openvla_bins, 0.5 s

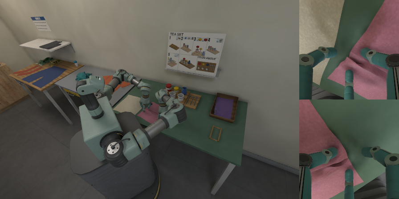R 134 167 1111, 19 83 52, -18 55 -81, 51, tips 0 -33 146, 29 17 146, -29 17 146. L -42 80 1241, -5 72 69, 94 -20 27, 51, tips 0 33 146, 29 -17 147, -30 -17 147. Base. Camera 892, -13 -74 -66

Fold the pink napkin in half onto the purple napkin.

135 122 134 128 128 128 94 128 126 129 128 128 128 128 128 128 135 122 134 128 128 128 94 128 129 128 128 128 128 128 128 128 128 128 128
